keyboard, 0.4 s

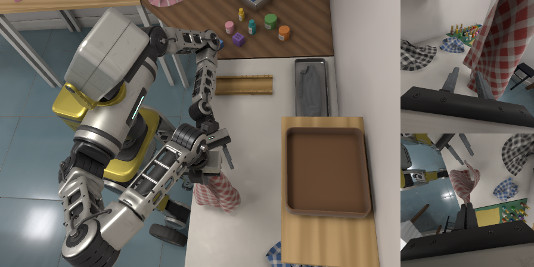R -147 891 329, -1 100 -7, 99 0 -11, 2. L -114 1088 434, 31 37 -87, -94 0 -34, 39. Base. Camera 1222, -15 88 46, 98 17 0

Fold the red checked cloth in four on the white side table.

R> x2 L> a3 f3 s5 x3
